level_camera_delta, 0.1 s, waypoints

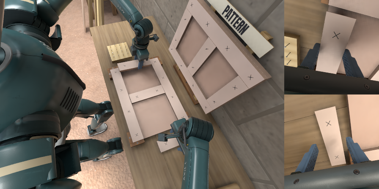R 169 573 73, 0 100 1, -34 -1 94, 61. L 7 586 470, -8 100 -3, 34 0 -94, 49. Base. Camera 646, 4 90 43, 100 -5 0

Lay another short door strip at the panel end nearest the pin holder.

R500500500 L500502500500499500489 B500500500
